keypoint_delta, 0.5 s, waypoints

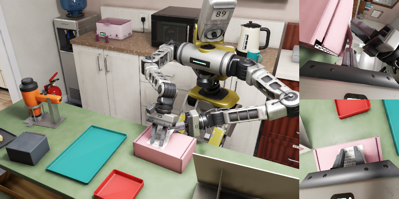R 19 677 842, -20 90 -38, -88 0 48, 28. L 76 671 921, -98 12 -16, -12 -99 -2, 0. Base. Camera 770, -1 50 87, 100 2 0

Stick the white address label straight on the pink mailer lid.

R499505499504500500496500504 L522487511499486497502512498 B500500500
